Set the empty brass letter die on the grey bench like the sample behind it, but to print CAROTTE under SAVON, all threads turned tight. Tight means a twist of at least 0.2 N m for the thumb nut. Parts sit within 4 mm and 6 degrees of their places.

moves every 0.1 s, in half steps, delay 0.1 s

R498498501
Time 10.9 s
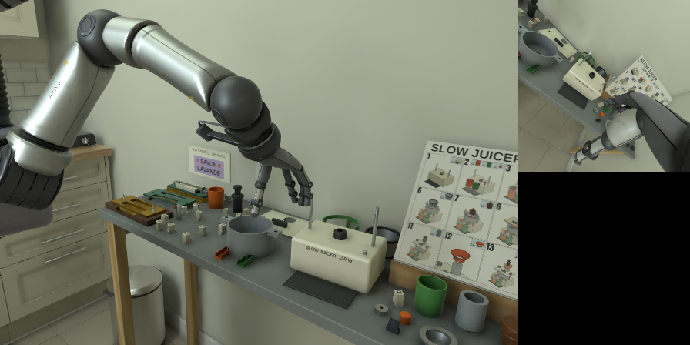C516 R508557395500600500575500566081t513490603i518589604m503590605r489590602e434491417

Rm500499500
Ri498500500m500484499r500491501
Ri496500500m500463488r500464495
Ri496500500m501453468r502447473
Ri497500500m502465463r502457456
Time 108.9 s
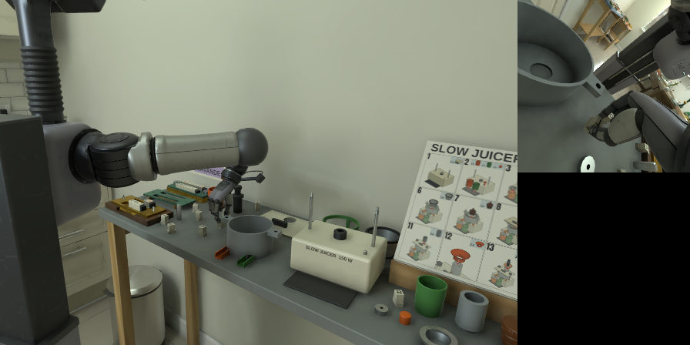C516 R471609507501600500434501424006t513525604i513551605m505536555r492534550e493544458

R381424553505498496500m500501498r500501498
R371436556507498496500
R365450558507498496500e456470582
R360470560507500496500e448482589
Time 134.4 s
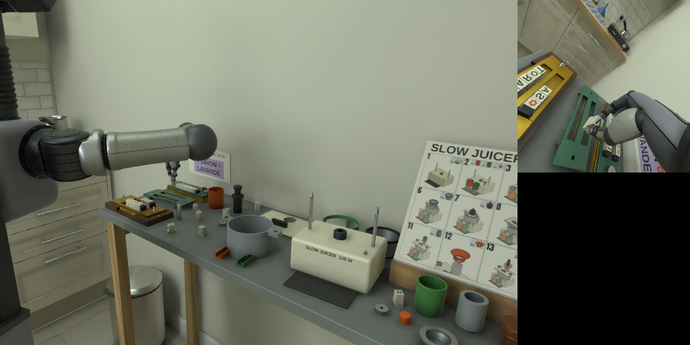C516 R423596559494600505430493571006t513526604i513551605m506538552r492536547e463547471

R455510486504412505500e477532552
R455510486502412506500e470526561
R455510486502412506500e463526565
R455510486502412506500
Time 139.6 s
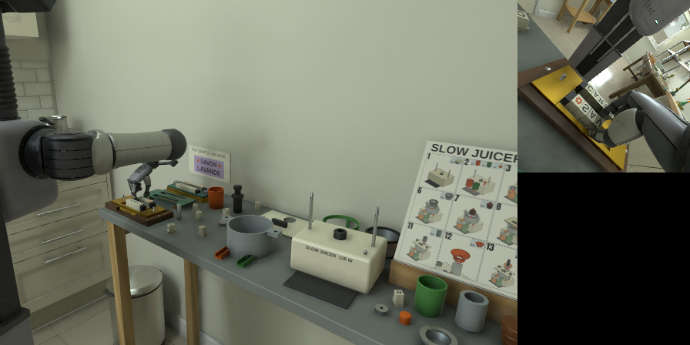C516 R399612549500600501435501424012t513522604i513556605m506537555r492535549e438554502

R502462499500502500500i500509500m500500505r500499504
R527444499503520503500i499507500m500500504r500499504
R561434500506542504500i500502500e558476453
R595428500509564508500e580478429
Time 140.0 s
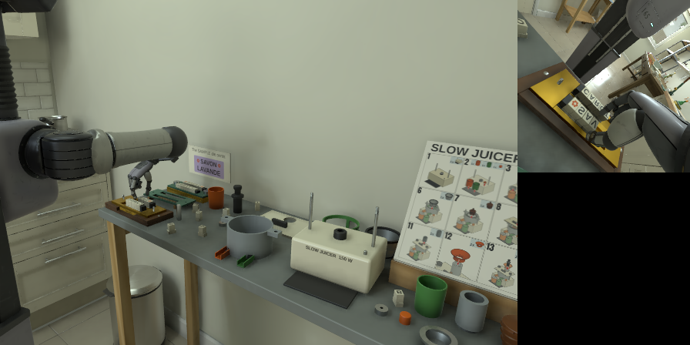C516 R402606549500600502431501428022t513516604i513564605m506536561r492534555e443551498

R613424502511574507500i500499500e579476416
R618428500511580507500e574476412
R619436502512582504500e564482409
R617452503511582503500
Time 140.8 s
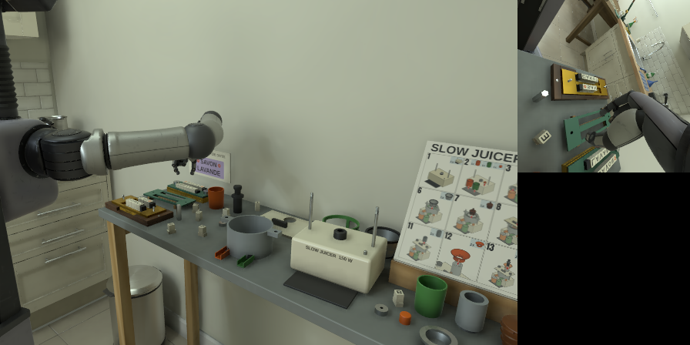C516 R443588551503599516401500516022t513515604i513563605m506536562r492534555e464545468

R617498503513582494500
R615498504513580494500
R615500504512580492500
R616502505509582490500e506502468
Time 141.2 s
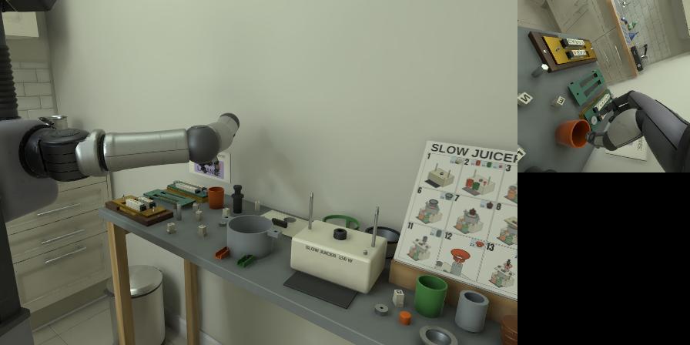C516 R465588552515597519421500562022t513515604i513563605m506536562r492534555e466545458

R616506505509582489500e504504475
R612526507507580489500
R608552508506576487500
R593578507503566489500
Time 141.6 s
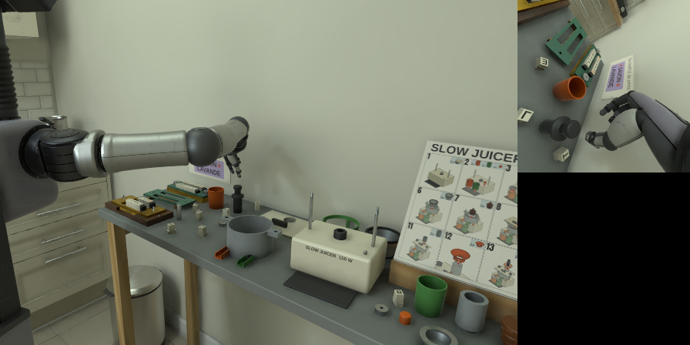C516 R486591553529595513461500592022t513515604i513563605m506536562r492534555e467545456

R574588507503554489500
R548580505502536493500
R526562502501520496500
R508538499
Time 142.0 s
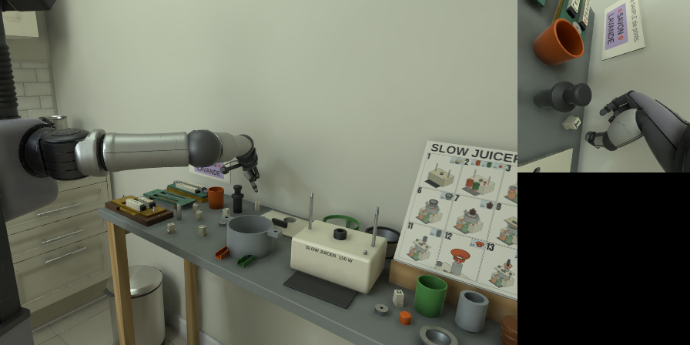C516 R499605554537593504490500600022t513515604i513563605m506536562r492534555e466548460

hold
hold
hold
hold
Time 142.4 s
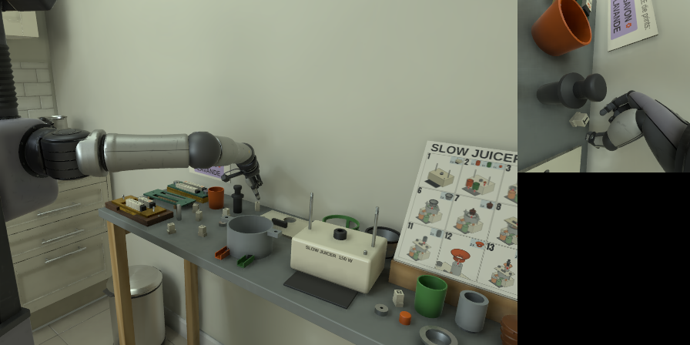C516 R500609554537593503492500600022t513515604i513563605m506536562r492534555e466549461

R498498501
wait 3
R498510501t500501500i500499500
R497522503500498500500t500505499i500495499
R497532505t500503500i500497500
R497532505t500503500i500497500
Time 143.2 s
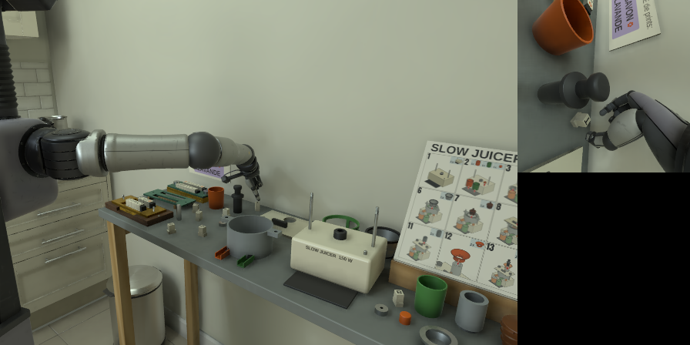C516 R500611554537593503492500600018t513518604i513560605m506536562r492534555e465550462

R499530503500498500500t501507499i501493499m500500499r500500498
R497524499t500504500i500496500m500500501r500500501
R497514499i500497500r500500501
R497506499t499502501i499498501r500500501
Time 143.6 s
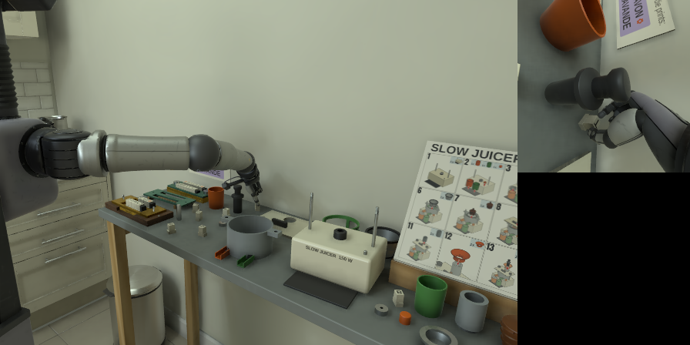C516 R500616555537593503490500600011t513523604i513556605m506536562r492534555e465551464

Rt500503500i500497500
Rt500504500i500496500
Rt500504500i501495500
Rt500501500i500498500
Rt500506498i501493498m500500499r500500499
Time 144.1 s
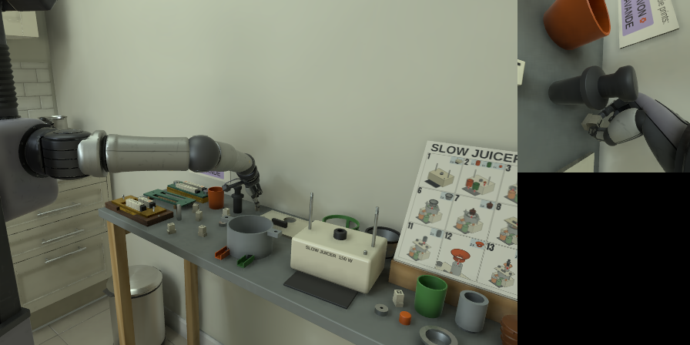C516 R500617555537593503490500600007t513525605i513553606m506536563r492534556e465552464

Rt501512496i502489496m500500497r500500497
Rt501514495i502487495
R497494499t501515495i502487495m500500497
R497474499t501514496m500500497r500500498e503500489
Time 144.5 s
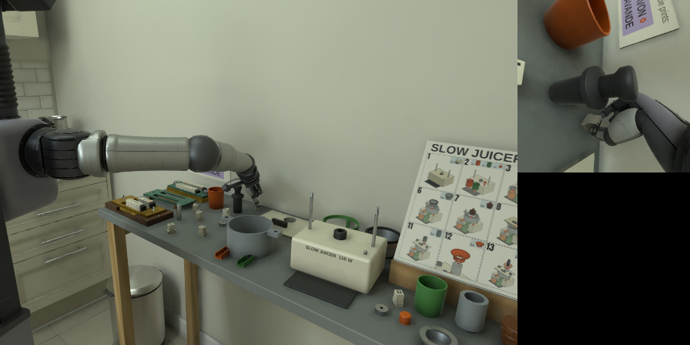C516 R500617555537593503490500600005t513526604i513552605m506536560r492534553e465552464

R493448498499498498500r500500498
R476416498499488498500m500500497r500500498
R454390496499474498500
R432376493498462501500m500500497r500500498
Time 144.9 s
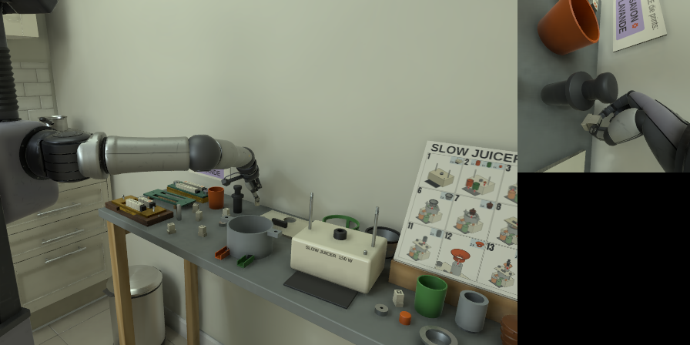C516 R498607554537593505487500599005t513526604i513552605m506536557r492534551e466548459

R415378491496450499500
R391402490494436500500
R370434491493424498500m500501498r500501498
R357466489493414498500
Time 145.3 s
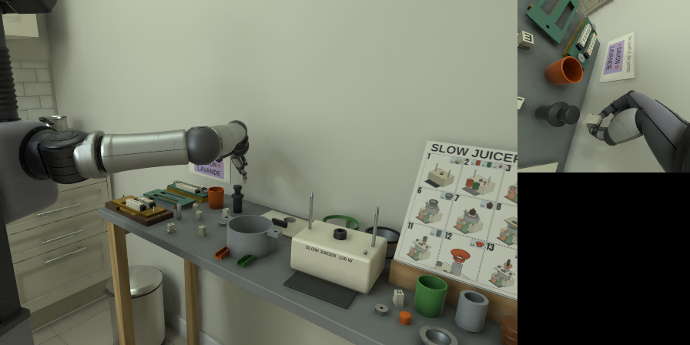C516 R482588553535593514456503590005t513526604i513552605m506537554r492534549e467543454

R351486489494410496500e500502506
R348496488494410496500e499508515
R348500488494410496500r500501499
R348502488494410496500
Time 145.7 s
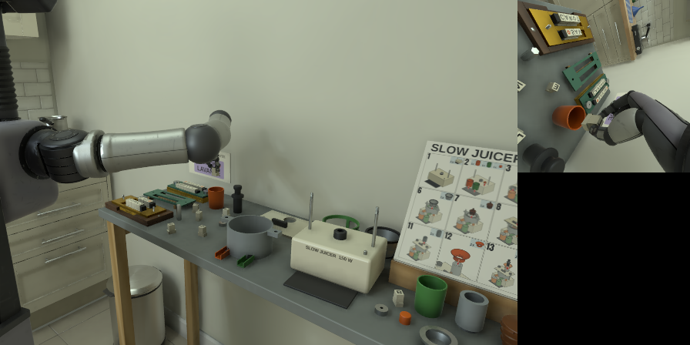C516 R457585552526592528416508554006t513526604i513552605m506537553r492535547e467544456

R349502490496408495500
R351506489498410494500
R351512489498410494500
R353528490498412494500e473510577
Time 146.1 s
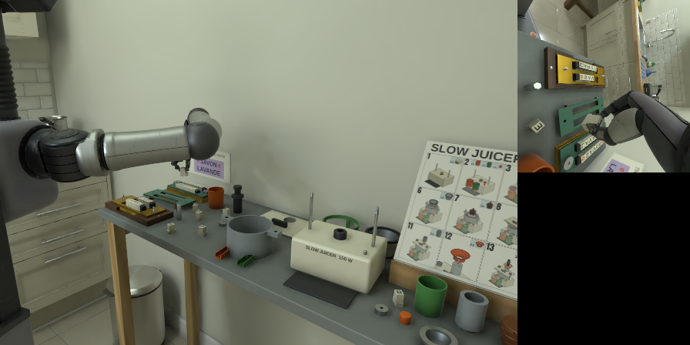C516 R430586550512592537401512502006t513526604i513552605m506537553r492536547e464543466

R355544490500412494500e465516585
R360558490500414494500e457524591
R364564491503416495500e450528591
R373570492503424495500
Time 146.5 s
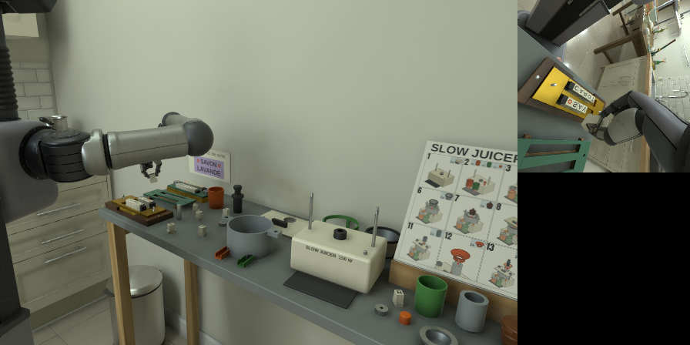C516 R404594548495592538415516451006t513526604i513552605m506537553r492536547e457546482

R390568493503434497500
R427564495503458497500
R463554498502480499500
R489534499
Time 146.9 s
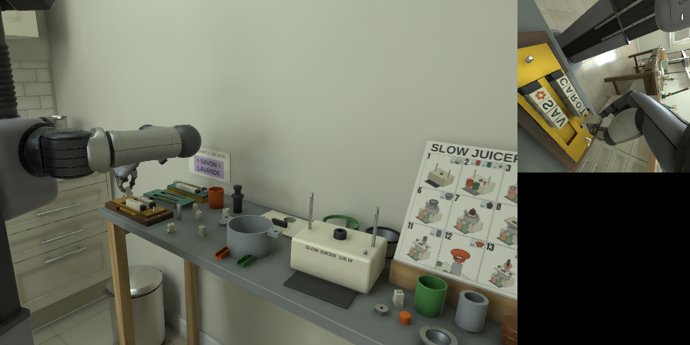C516 R386606547484592536438518424006t513526604i513552605m506537553r492536547e448551493

hold
R499502498500500500500
hold
hold
hold
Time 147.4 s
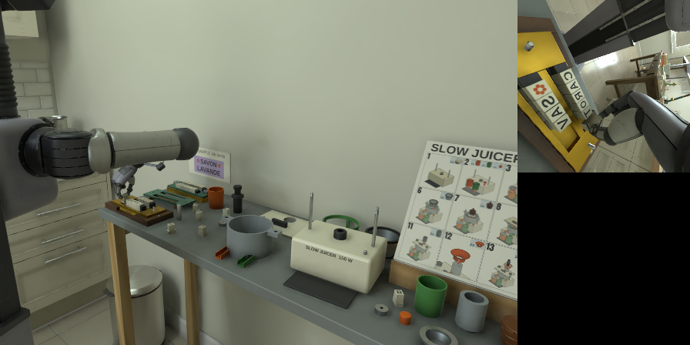C516 R386609547483592535439518423006t513526604i513552605m506537553r492536547e448552493

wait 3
R499500498
R504500494500498500500
R508502493500496500500
R506504494
R501506496
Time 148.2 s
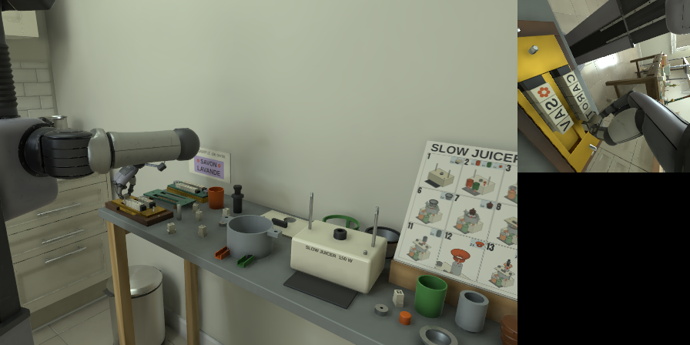C516 R387610546482592535440518422006t513526604i513552605m506537553r492536547e449552492

R497506497
R496504495
R496500495498500501500
R497500497497500503500
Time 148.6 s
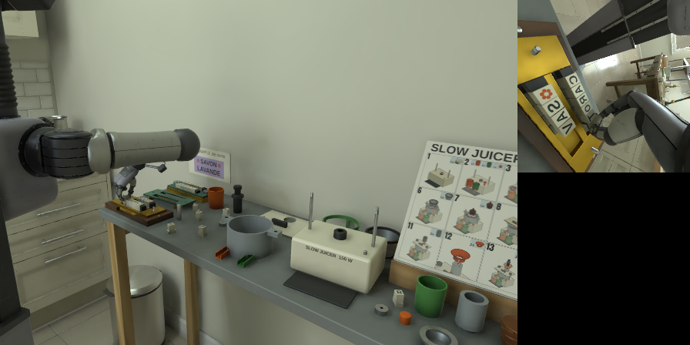C516 R387610546482592535440518422006t513526604i513552605m506537553r492536547e449552492

R498500501490500508500
R501502504484500514500t502514496
R502502506480500515500
R504504505482500515500
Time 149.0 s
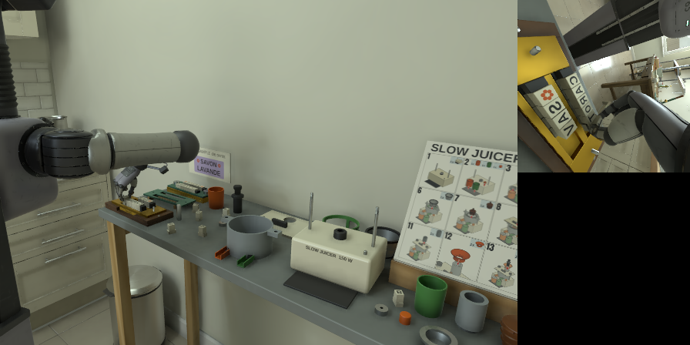C516 R387611546476593527439507421006t513526604i513551605m506537553r492536547e448554493

R503506503489500510500
R501508502
R501506502498500501500
hold
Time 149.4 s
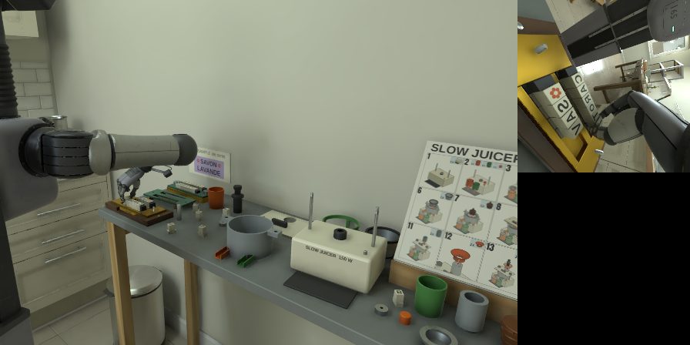C516 R388612546472593522439500421006t513526604i513552605m506537553r492536547e447556494

hold
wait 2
Rt502513496i502488496
Rt501506499i501495499
Rt500499500i500501500
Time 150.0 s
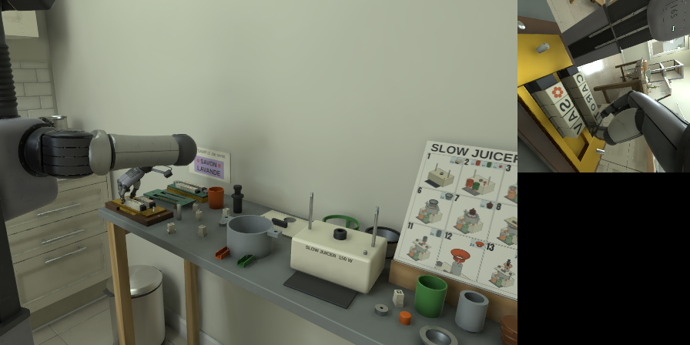C516 R388612547472593522439500421006t513526604i513552605m506537553r492536547e446556494

Rt500498500i500502500
R497498499t500497500i500502500
Rt500497500i500502500
hold
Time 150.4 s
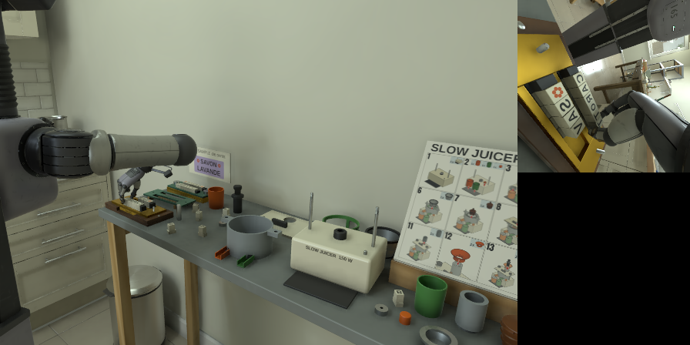C516 R388612547472593522439500421010t513523605i513555605m506537553r492536547e446556494

Rm500499504r500499503
Ri500501500m500500505r500499504
R499484498t500493500i500507500m499500506r500499504
R501466496m499500505r500499505e507492496
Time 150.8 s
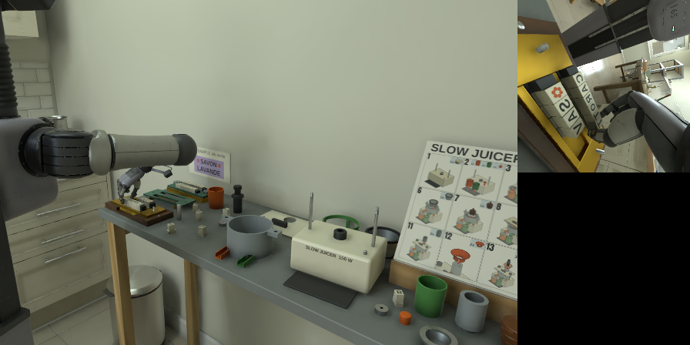C516 R388612547472593522439500421014t513521605i513558605m506537557r492535550e447556494

R522456478497504497500m500500504r500499504e523484480
R552460453492512490500i500502500r500499504e542478456
R580468429487518485500m500500502r500500502e560476427
R596476415484522482500
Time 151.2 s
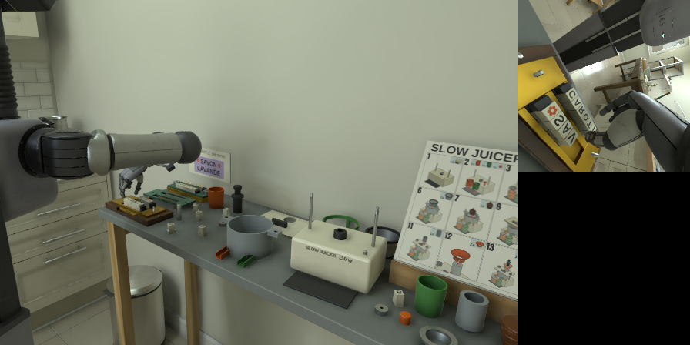C516 R396605540478595520435501424022t513515605i513563605m505537562r492534555e453552487

R604484408482522483500
R606490407482522483500
R606498407482522483500
R605502410480522484500e536496399
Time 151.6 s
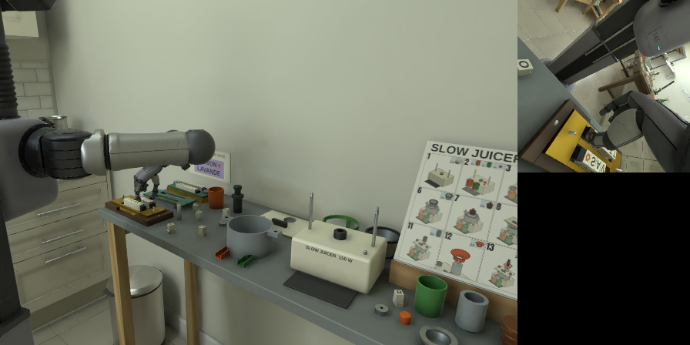C516 R416603524490599512425500434022t513515605i513563605m505537562r492534555e463549469

R600506414480522485500
R590510421481520487500
R567516442486514490500
R540524463491508492500
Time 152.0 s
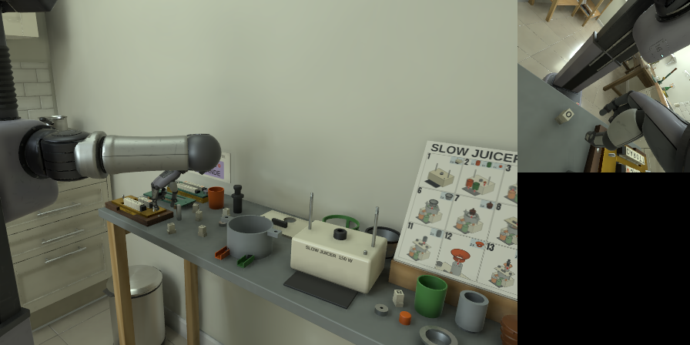C516 R432605509498600502417500444022t513515605i513563605m505537562r492534555e467549454

R518522484494504496500
hold
hold
R498500501
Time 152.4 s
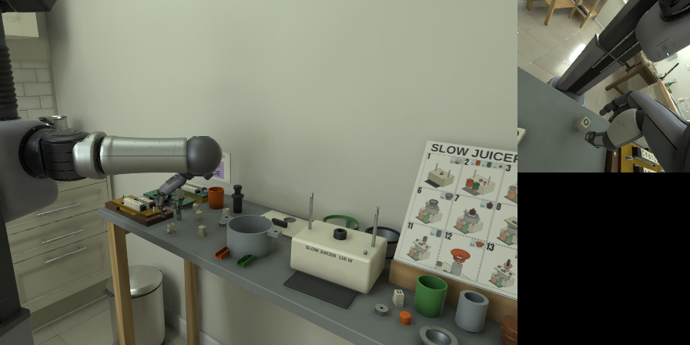C516 R435608507500600500416500446022t513515605i513563605m505537562r492534555e467550453

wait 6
R498500501
hold
hold
hold
R499510496t500502500i500499500
R499522490t500506499i500495499m500500499
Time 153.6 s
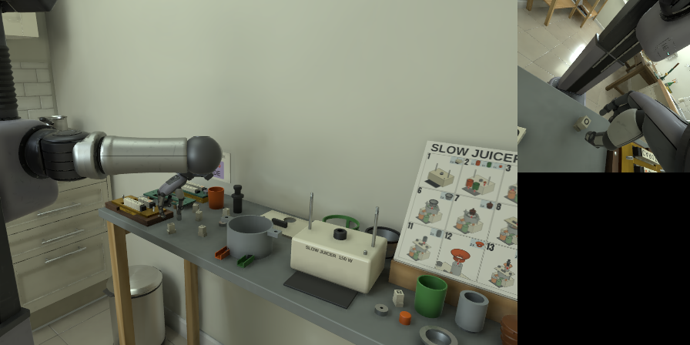C516 R435609507500600500416500446022t513516605i513563605m505537562r492534555e467550453

R498532488500502500500t500503500i500497500m500500501
R499532490t500504499i500496499m500500499
R500530494t500501500i500499500m500500501
R499526498t499503500i499497500
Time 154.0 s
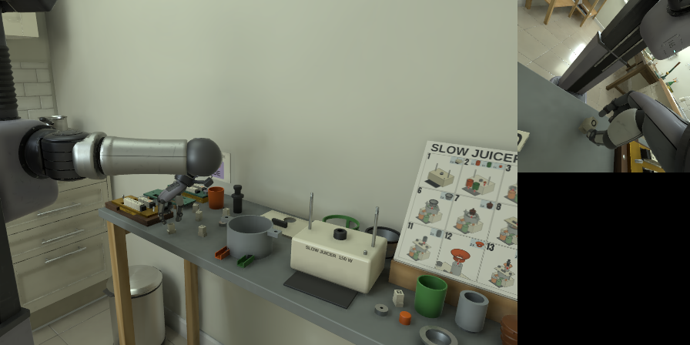C516 R435614505500600500416500446015t513520604i513558605m505537562r492534555e467551452

R498518501
Rt500503500i500497500
Rt500504500i500496500
Ri500496500
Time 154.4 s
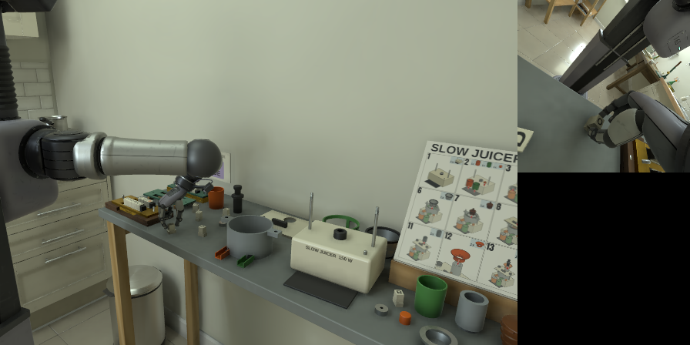C516 R435617506500600500416500446010t513523604i513556605m505537563r492534555e467552453

Rt500503500i500496500
Rt500503500i501496500
Rt500501500i500498500
Rt500507498i501493498m500500498r500500499
Rt501512496i502488496m500500497r500500497
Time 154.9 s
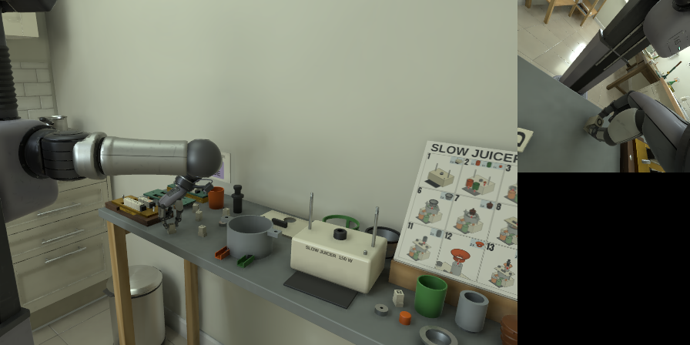C516 R435617506500600500416500446007t513525604i513553605m505537562r492534555e467552453

R498494501t501513496i502487496
R498476501t501513496i502486495m500500497
R496456501502504499500r500500498
R485446513502526499500m500500497r500500498
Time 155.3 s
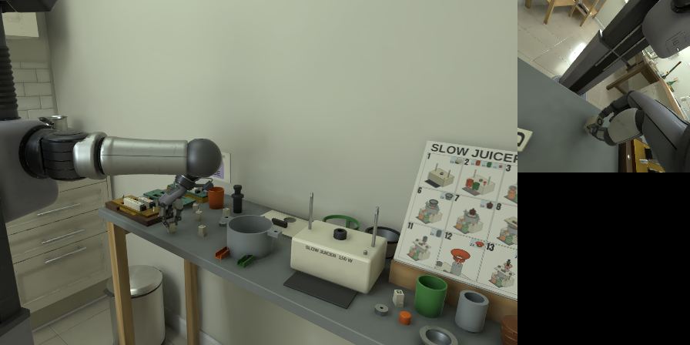C516 R435614506500600500415500447005t513526604i513552605m505537559r492534552e467551452

R474446528501550497500r500500498
R462454542501572496500
R458460550501582496500m500500497r500500498e503496484
R455466553501586496500e501498485
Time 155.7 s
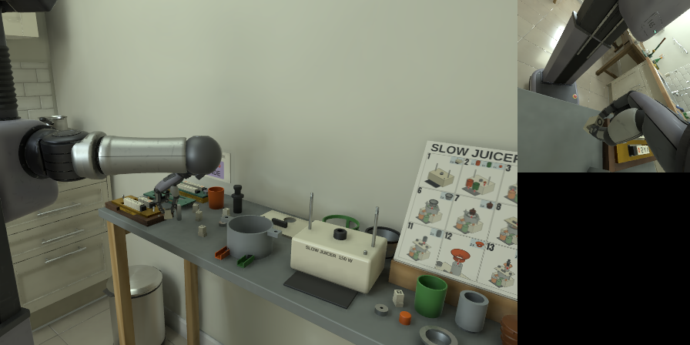C516 R430605512503600500402503481005t513526604i513552605m505537556r492534550e468549449

R455468553501586496500e501496489
R455474553501586496500i502487496m500501498r500501498e501494496
R455480553501588496500
R454488551499588496500
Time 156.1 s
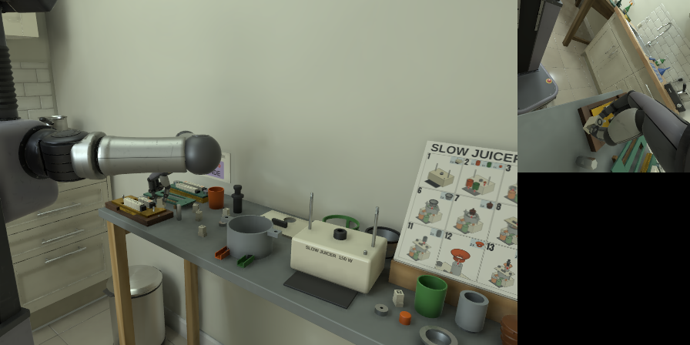C516 R422601521506600498406506534006t513526604i513552605m506538553r492535548e468548448

R454494551499588496500
R455498553497588497500i502487495r500501499
R455498553497588497500
R455498553495588497500e487488568
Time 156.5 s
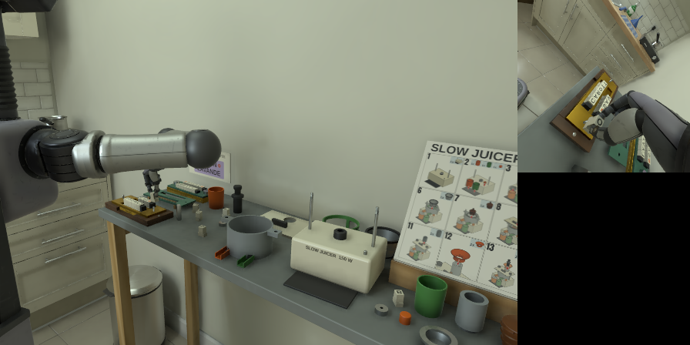C516 R415600531506600493436510577006t513526604i513551605m506538553r492536547e467545455

R455498553496588499500
R455500555496588499500
R457502554497590499500
R457504554497590499500e459488598
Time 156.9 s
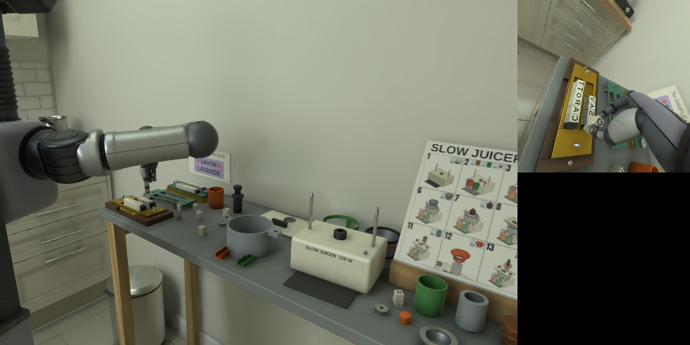C516 R407600540502599487484513598006t513526604i513551605m506538553r492536546e463542470

R456506553496590499500e450496601
R456506553496588501500e441502600
R458508550496586501500
R462514544497580503500
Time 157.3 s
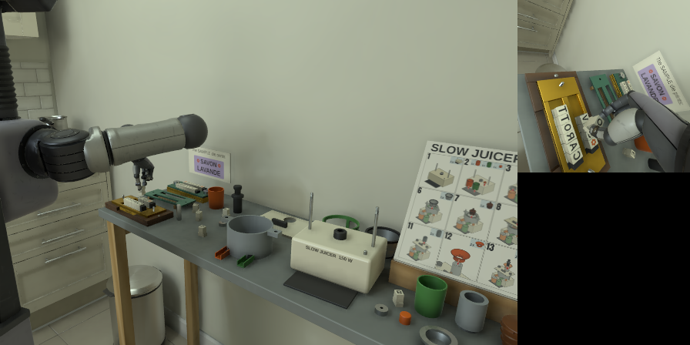C516 R400602549494599485537516592006t513526604i513551605m506538553r492536546e452542487

R468520536497570503500
R483530518499548503500
R496536501500524500500
R502528493
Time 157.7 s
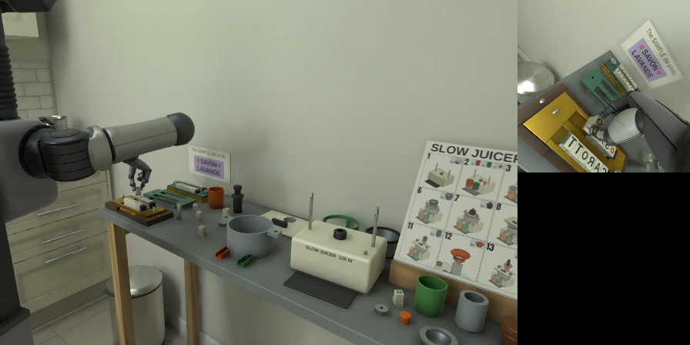C516 R396606554488598486564518575006t513526604i513551605m506538553r492536546e445543496

R503514495t502514496
hold
hold
hold
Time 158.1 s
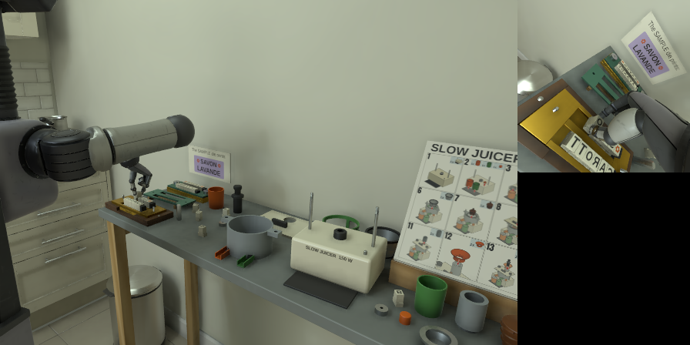C516 R396608553488598487564518574006t513526604i513552605m506538553r492536546e445544496

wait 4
R499500496e505506496
R501504496499496498500e505510496
R504508492499494498500
R502508493
R501508496
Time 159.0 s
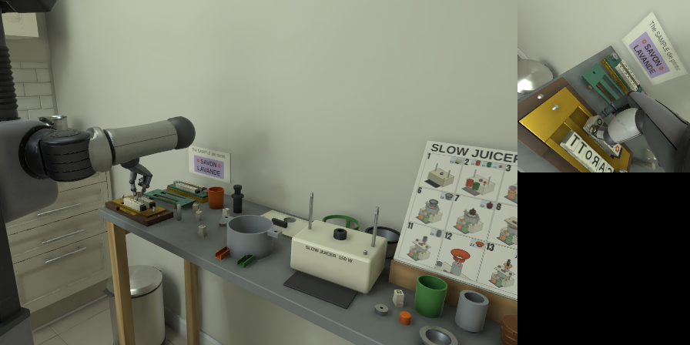C516 R397609552489598486563517576006t513526604i513552605m506538553r492536546e446545495

R500506500
hold
R501500502501500497500
R500498500505500496500
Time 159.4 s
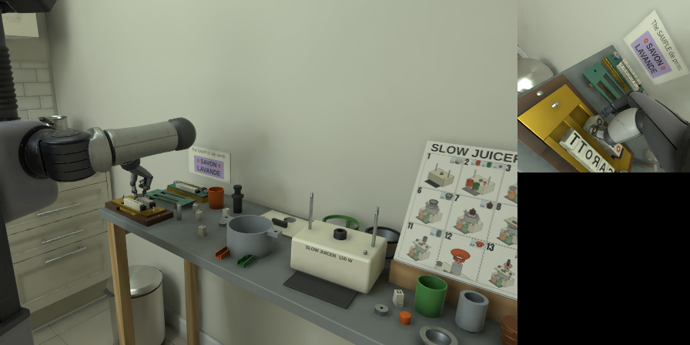C516 R397610552490598486563517576006t513526604i513552605m506538553r492536546e446546495

R497498499510500492500
R494500496516500486500
R494504494520500483500
R493506492518500485500
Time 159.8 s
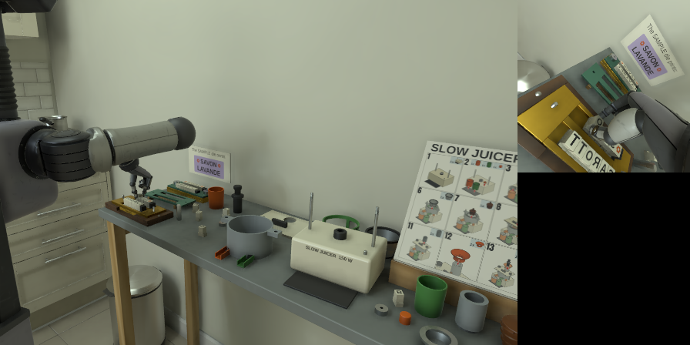C516 R397611552495600493563509577006t513526604i513551605m506538553r492536546e445545496

R496508493513500489500
R496508495
R497506497
R497504499
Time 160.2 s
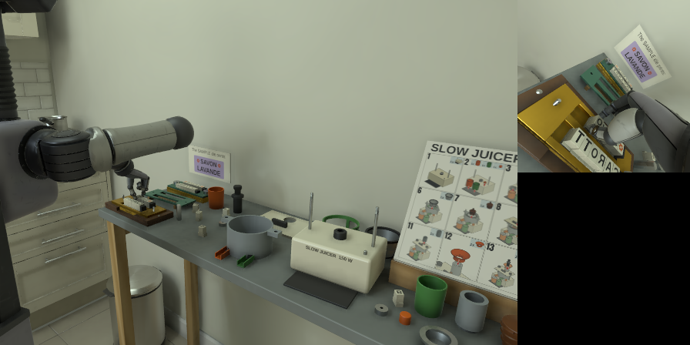C516 R397612551501600500564499577006t513526604i513552605m506538553r492536546e444545497

hold
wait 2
Rt501508498i501492498
Rt500501500i500499500
Rt500499500i500501500
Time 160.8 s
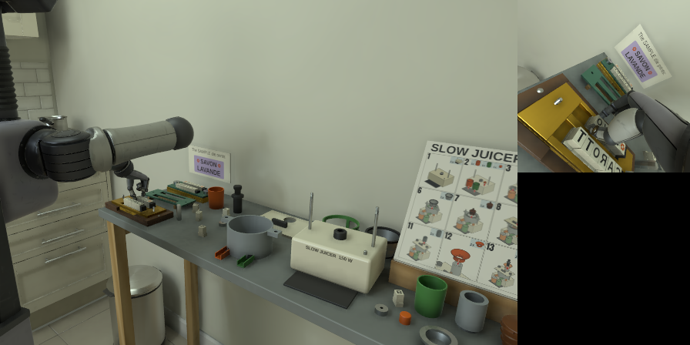C516 R397612551501600500563499577008t513525605i513553605m506538553r492536546e444546497

Rt500498500i500502500
Rt500497500i500503500
hold
Rm500500501r500499501
Rt500499500i500501500m500499504r500499504
R499490498t500494500i500506500m500498506r500499504
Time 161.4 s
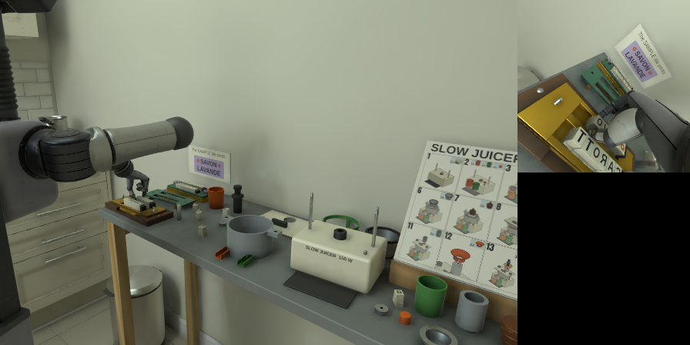C516 R397612551501600500564499577012t513522605i513556605m506538554r492535547e444546497

R499472498t500493500i500507500m500500503r500499505
R515456493500496500500m500499503r500499505
R548450480500490500500m500500504r500499504e551474445
R585456465500482500500r500500503e577482409
